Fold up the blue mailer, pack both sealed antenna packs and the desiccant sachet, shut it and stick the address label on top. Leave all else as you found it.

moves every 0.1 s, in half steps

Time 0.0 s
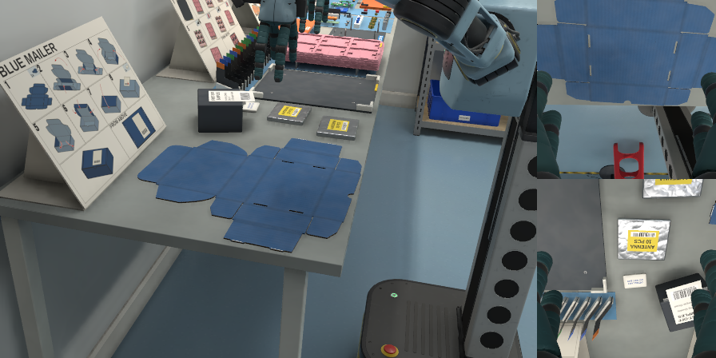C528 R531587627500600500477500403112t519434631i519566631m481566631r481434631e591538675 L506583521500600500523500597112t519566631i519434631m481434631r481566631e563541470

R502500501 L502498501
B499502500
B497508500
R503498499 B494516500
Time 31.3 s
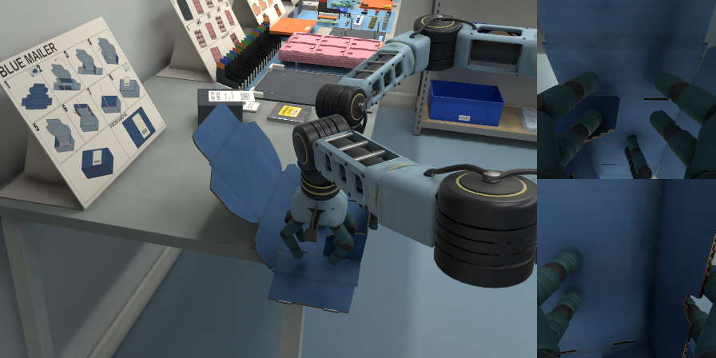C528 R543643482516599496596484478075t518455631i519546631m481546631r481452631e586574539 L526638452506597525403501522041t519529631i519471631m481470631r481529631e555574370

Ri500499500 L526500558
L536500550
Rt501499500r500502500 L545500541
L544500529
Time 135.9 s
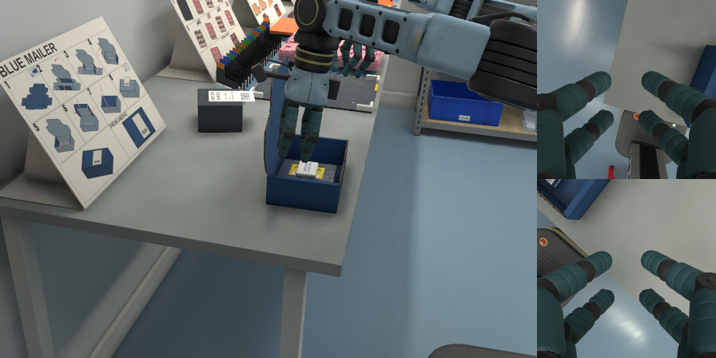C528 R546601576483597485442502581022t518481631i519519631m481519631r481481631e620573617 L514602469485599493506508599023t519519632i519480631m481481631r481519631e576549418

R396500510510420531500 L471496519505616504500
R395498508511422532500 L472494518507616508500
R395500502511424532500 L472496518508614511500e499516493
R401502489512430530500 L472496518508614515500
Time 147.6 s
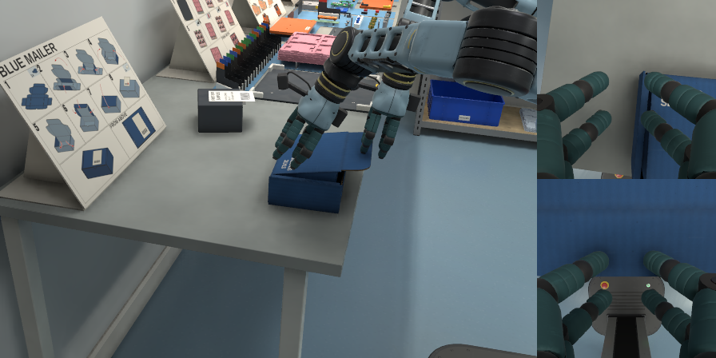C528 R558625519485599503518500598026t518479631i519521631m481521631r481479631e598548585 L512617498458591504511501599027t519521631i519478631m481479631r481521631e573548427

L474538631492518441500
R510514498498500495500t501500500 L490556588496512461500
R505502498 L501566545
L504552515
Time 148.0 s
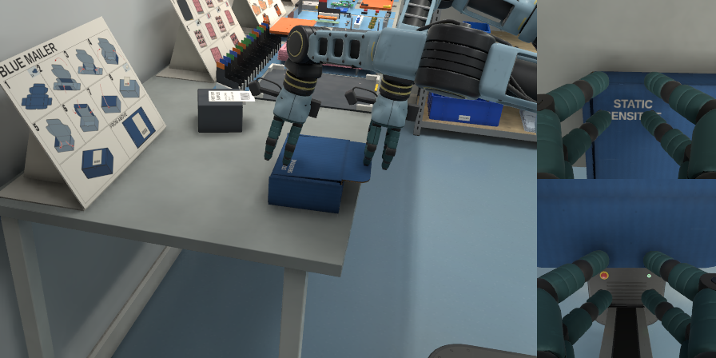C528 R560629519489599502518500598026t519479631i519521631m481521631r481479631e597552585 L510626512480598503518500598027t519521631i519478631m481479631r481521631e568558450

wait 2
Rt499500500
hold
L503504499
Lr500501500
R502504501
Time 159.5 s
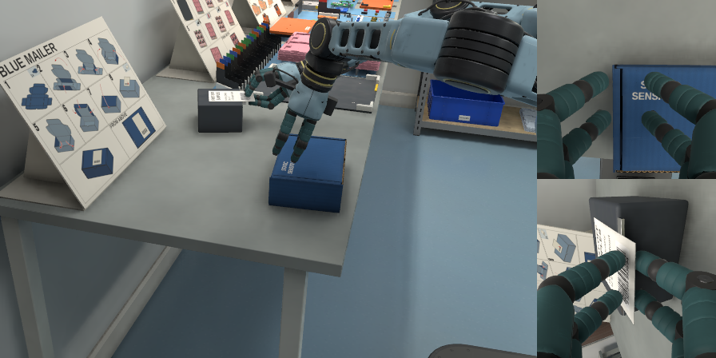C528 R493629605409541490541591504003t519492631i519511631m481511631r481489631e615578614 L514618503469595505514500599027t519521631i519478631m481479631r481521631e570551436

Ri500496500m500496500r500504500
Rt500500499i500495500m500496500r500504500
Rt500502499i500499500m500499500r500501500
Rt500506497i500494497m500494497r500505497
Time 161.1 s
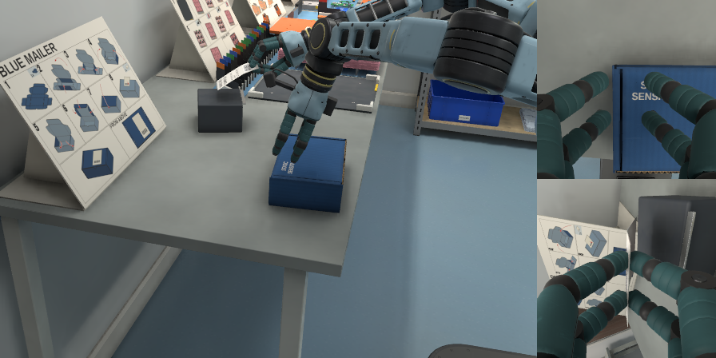C528 R495609605409541490541591504000t519496631i519507630m481506630r481495629e617560614 L513618503469595505514500599027t519521631i519478631m481479631r481521631e570551436

hold
hold
R504498497
hold
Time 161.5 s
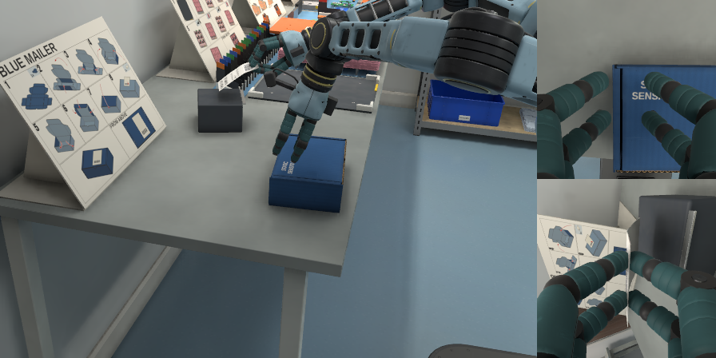C528 R495609605409541490541591504000t519496631i519507630m481506630r481495629e617559614 L514618503469595505514500599027t519521631i519478631m481479631r481521631e570551436

hold
R532506455500504500500e529540527
R559506417501508498500e547568542
R583502389500514500500e558570545
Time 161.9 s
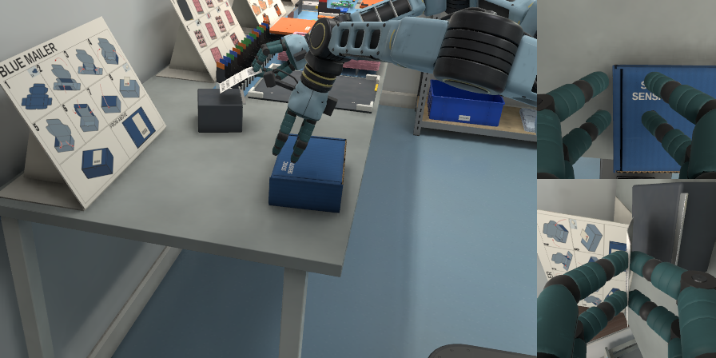C528 R497611601410542490542591504000t519496631i519507630m481506630r481495629e621564617 L513618503469595505514500599027t519521631i519478631m481479631r481521631e570551436

R591492382501516503500
R593496373501516503500
R591498373501516503500
R581502385499514502500
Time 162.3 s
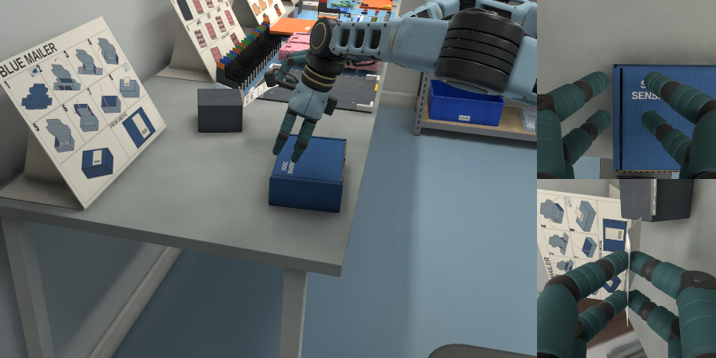C528 R514610580409542500542591500000t519496631i519507630m481506630r481495629e626571621 L514617503469595505514500599027t519521631i519478631m481479631r481521631e570551436

R570502403499510502500e479510488
R559502413499508502500e466476479
R562504410500508500500e450428465
R572506399500512500500e432422448
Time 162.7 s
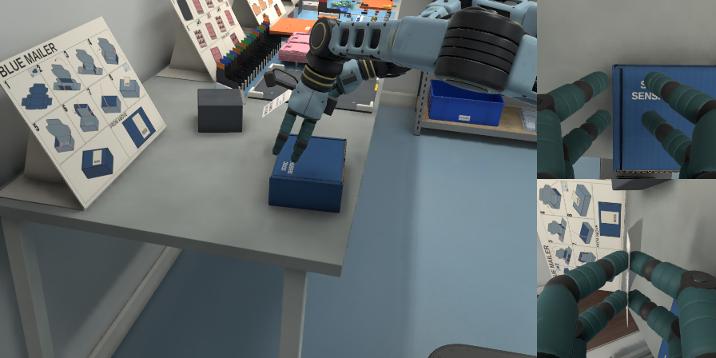C528 R524611565409541505540591497000t519496631i519507630m481506630r481495629e622569619 L514618503469595505514500599027t519521631i519478631m481479631r481521631e570551436

R577508384501514498500e419436433
R572508370501514498500e406466414
R554510357503510499500e396492393
R526512351e396506374
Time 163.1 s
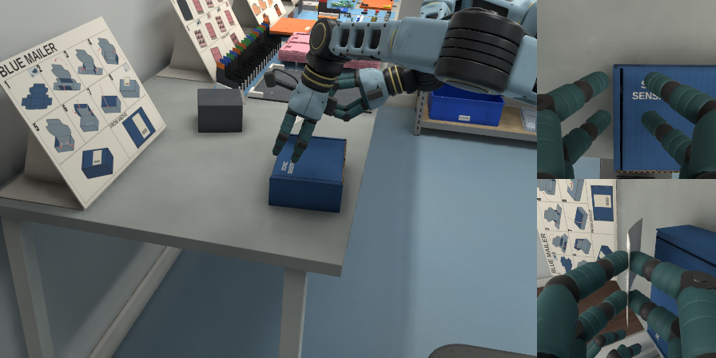C528 R535612548409541511540591495000t519496631i519507630m481506630r481495629e608562606 L514618503469595505514500599027t519521631i519478631m481479631r481521631e570551436

R507520368
R500532411500502500500
R503538457
R510540487
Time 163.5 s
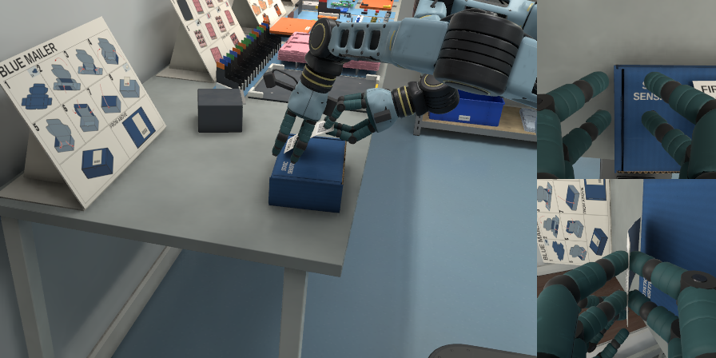C528 R536616528410541514540591495000t519496631i519507630m481506630r481495629e597565591 L513618503469595505514500599027t519521631i519478631m481479631r481521631e570551436

R514538498
R518536500
R517534497
R516532499i500486493m500488494r500510495e495512491
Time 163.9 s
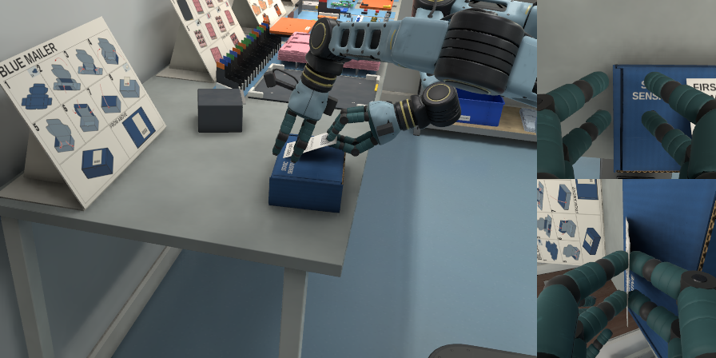C528 R538623528410540513540591495000t519496631i519507630m481506630r481495629e596569589 L514618503469595505514500599027t519521631i519478631m481479631r481521631e570551436

R512526499e495506491
Re496496494
R504508500
hold
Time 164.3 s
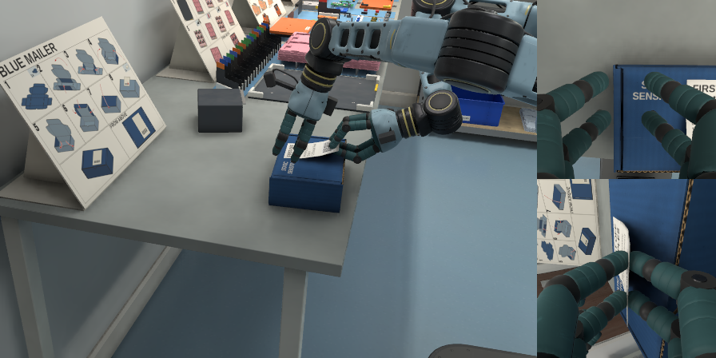C528 R540626528409540513540591494000t519496631i519507630m481506630r481495629e595569588 L514618503469595505514500599027t519521631i519478631m481479631r481521631e570550436

hold
hold
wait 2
R502498501
R501498503
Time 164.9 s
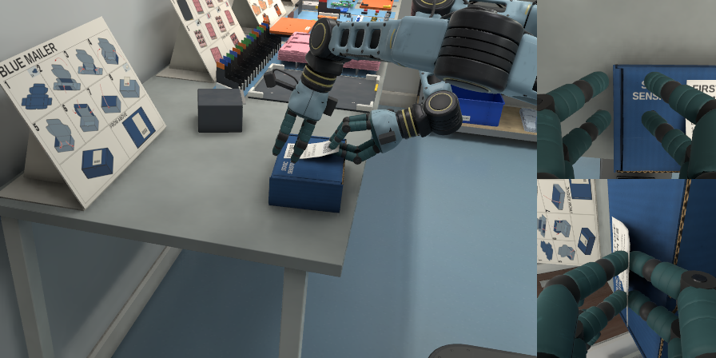C528 R540626528410541513540591494000t519496631i519507630m481506630r481495629e595569588 L514618503469595505514500599027t519521631i519478631m481479631r481521631e570550436

hold
R501500503
hold
hold
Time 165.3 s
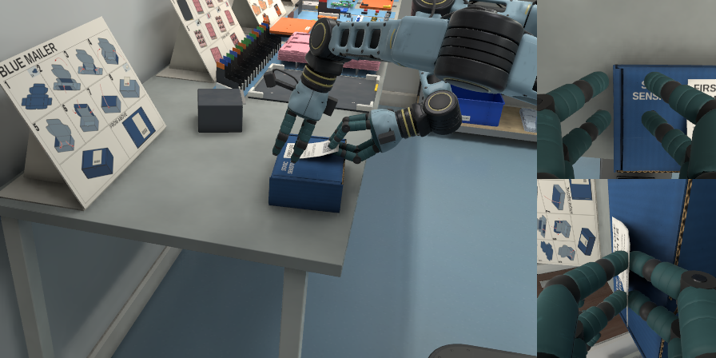C528 R540626528410541513540591494000t519496631i519507630m481506630r481495629e595569588 L514618503469595505514500599027t519521631i519478631m481479631r481521631e570550436

L505502542
L506504585501500503500
L507508621500500504500
L509510630
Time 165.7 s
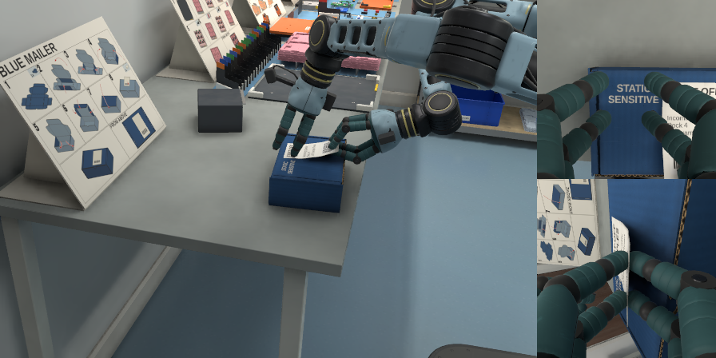C528 R539626528410541513540591495000t519496631i519507630m481506630r481495629e595569588 L514618513469595505514500599027t519521631i519478631m481479631r481521631e569552445

L512522616502500505500
R503498499 L511536594502500505500
L509550560
L511556529
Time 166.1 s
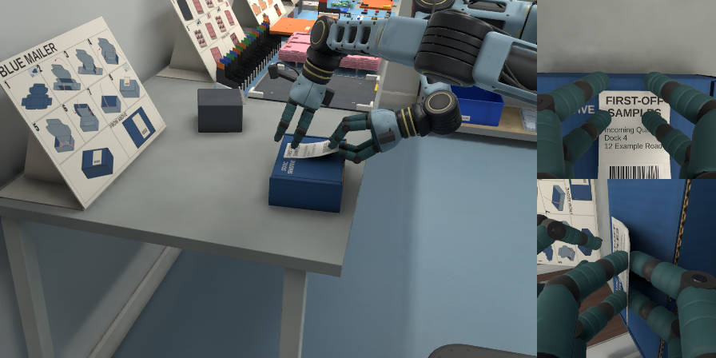C528 R540626528410541513540591494000t519496631i519507630m481506630r481495629e595569588 L515622529467594505514500599027t519521631i519478631m481479631r481521631e570557461

L525546507
L539528496
L538516494
Lm500498501r500500501
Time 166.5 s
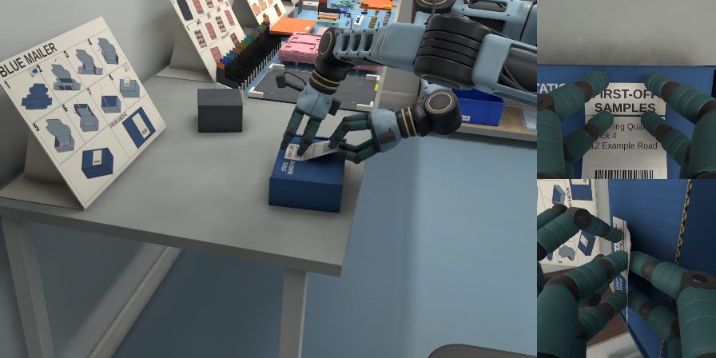C528 R540626528410540513540591495000t519496631i519507630m481506630r481495629e595569588 L519628531466594505514500599027t519521631i519478631m481481630r481520630e570558461

hold
Lm500496501r500501501
Lm500496502
Lm500496502
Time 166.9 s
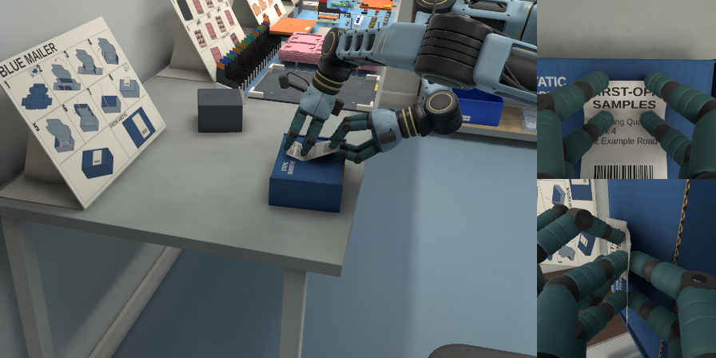C528 R540626528410540513540591495000t519496631i519507630m481506630r481495629e595569588 L520628531466594505514499599027t519521631i519478631m481481630r481520630e569557460

R498496499 Lm500495502r500502502
R496490500
R496486500t500506497i500493497m500494497r500505498 Lr500503502
Rt500499500i500499500m500500501r500499500 Lm500494503
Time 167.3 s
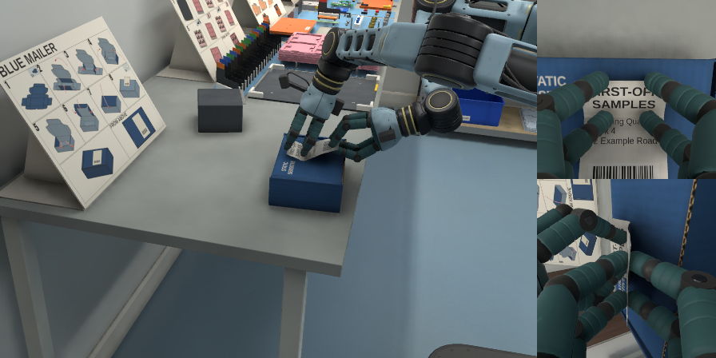C528 R539625528409540513540591495000t519496631i519507630m481507630r481495630e595569588 L520628531466594505514499599027t519521631i519478631m481481630r481519631e569557460

Rt500498500i500502500m500502500r500498500
Rt500496500i500504500m500504500r500496500 Lr500504502
Rt500487500i500512500m500511500r500489500 Lm500493502
Rt500485500i500517500m500515500r500486501 Lr500504501
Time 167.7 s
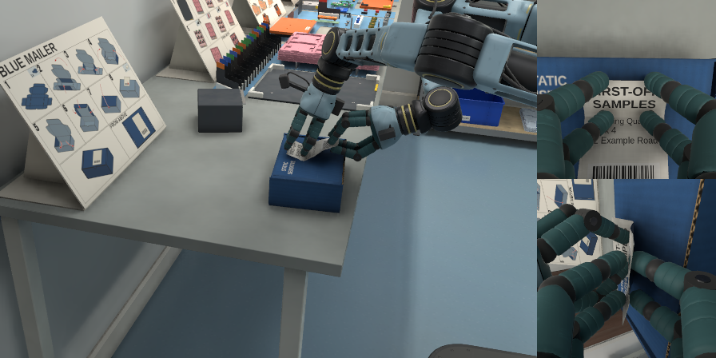C528 R539624528409540513540591495005t519491631i519511630m481511630r481490630e595568589 L520628530466594505514499599027t519521631i519478631m481481631r481520631e569557460

Ri500518500m500510501r500489501 Lm500492502r500505501
Rt500495500i500514500
Ri500510500 Lm500491503
Lr500505502
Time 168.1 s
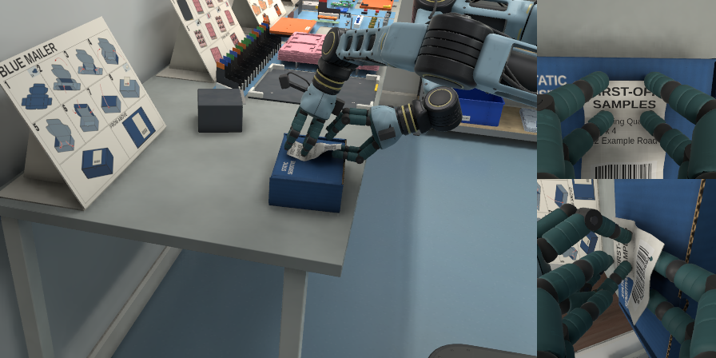C528 R539624528409540513540591495031t519479631i519526630m481521631r481480631e595568589 L520628530466594505514499599027t519521631i519478631m481481630r481520631e569557460

R504500502499492497500 Lm500490503r500506502
R508498502499480497500i500504501e514462522
R514496502500470496500e520430523 Lm500489503
R519494502500466496500i500503501e523402508
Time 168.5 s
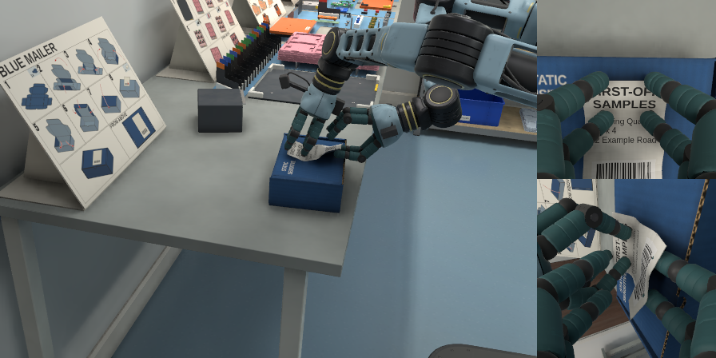C528 R540624528409541505541591498033t519479631i519528631m481522631r481479631e597564591 L520628530466594505514499599027t519521631i519478631m481481631r481520631e570558460

R523492502500472491500i500501501e523404498 Lm500488503r500507502
R529492505501482489500i500499500e521428499
R531492504500494487500i500497500e516452499 Lm500487503
R537492506501504485500i500496499e511472501
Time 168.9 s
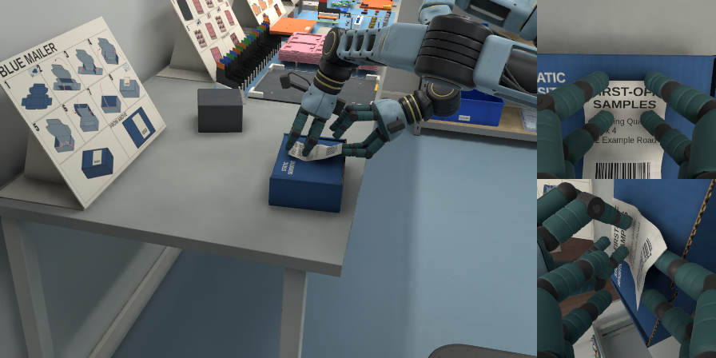C528 R543623528411545493545589503033t519479631i519528633m481521631r481479631e600551591 L521628531467594505514499599027t519521631i519478631m481481631r481520631e570558460

R535490505501508487500i500496499 Lm500487503r500507502
R527492504502508490500i500497498
R516496503i500497498 Lr500503501
hold
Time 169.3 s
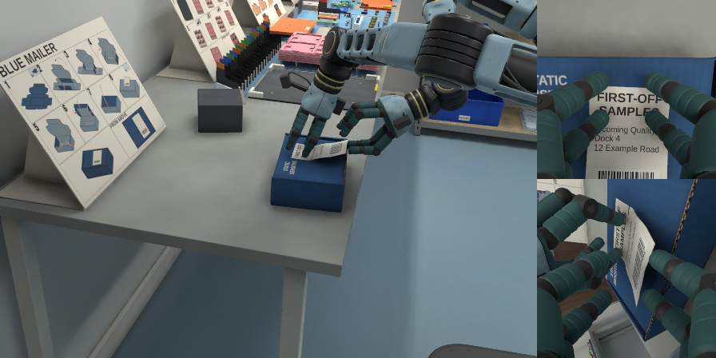C528 R546622529413549496549587502030t519479631i519525632m481521631r481479631e601549591 L521628531467594505514499599027t519521631i519478631m481477631r481525632e570558460

Ri500497497 Lr500501500
R506498501 Lm500492502
Ri500497500 Lr500500501
Ri500499501 Lm500493502r500499500
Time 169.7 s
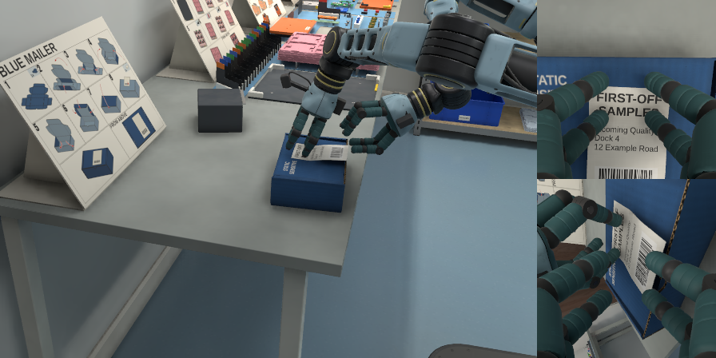C528 R548622529413550497550587502027t519479631i519522630m481521631r481479631e601549591 L521628531467594505514500599027t519521631i519478631m481476631r481524632e570558460

Ri500499501 Lm500494502
Lr500498500
L490516498m500495502
L483514499r500497500
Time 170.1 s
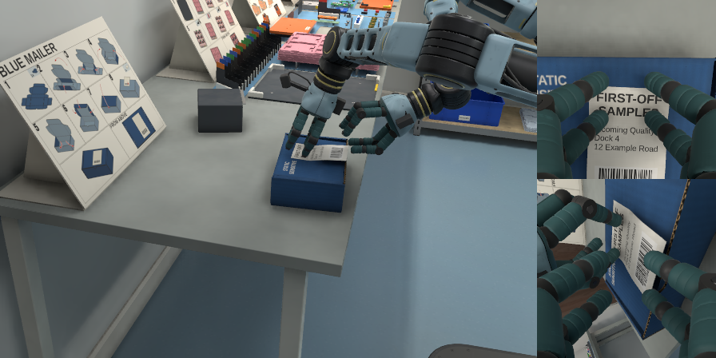C528 R547622529413550497550587502026t519479631i519521631m481521631r481479631e601549591 L521628531467594505514500599027t519521631i519478631m481476631r481524632e570558460

L477514498m500496502
L471514500r500496500
L473514501m500497502
L475514501
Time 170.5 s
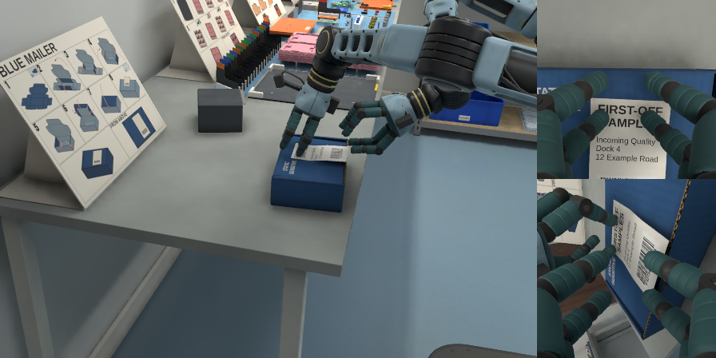C528 R547622529413550497550587502026t519479631i519521631m481521631r481479631e601549591 L517627531467594504514500599027t519521631i519478631m481477631r481520631e570559462

L480514500m500497502
Lm500497502
hold
L492514498m500497501r500501500
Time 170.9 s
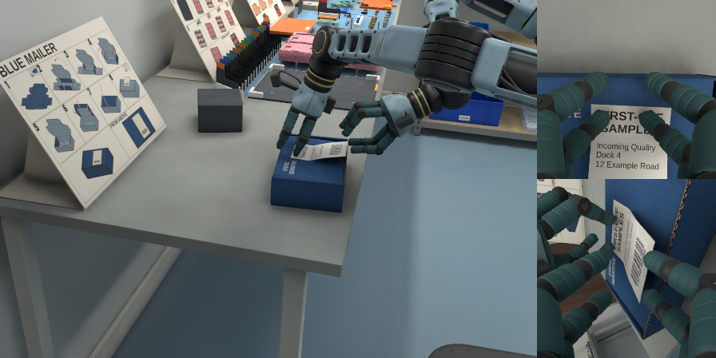C528 R547622529413550497550587502026t519479631i519521631m481521631r481479631e601549591 L516627531467594504514500599027t519521631i519478631m481478631r481519631e570560463

hold
Lm500498501r500502500
Lm500498502
R504494511500506491500
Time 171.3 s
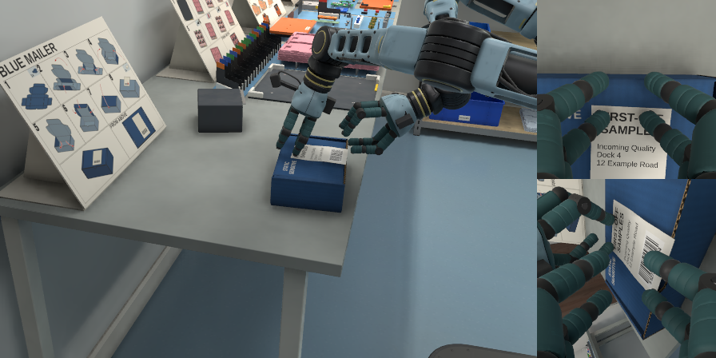C528 R547622529413550497550587502026t519479631i519521631m481521631r481479631e601549591 L516628531467594504514500599027t519521631i519478631m481478631r481520631e570560463

R512484530498516472500 Lr500502501
R522472552496526456500 Lm500498502r500502501
R527466570497528445500 Lm500498502r500502501
R523460586496524443500e576454560 L503498499
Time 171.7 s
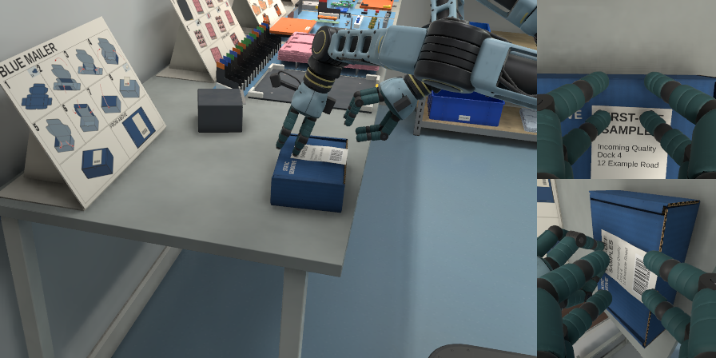C528 R551618538427568507568573494026t519479631i519521631m481521631r481479631e607544596 L516627531467594504514500599027t519521631i519478631m481479631r481520631e570560463

R516456603494516442500 L516470499r500503501
R511452613492508443500 L542452495e504452473
R510448620492502443500 L573446490m500500501r500501500
R514448621492500447500 L597462486m500502499r500499500
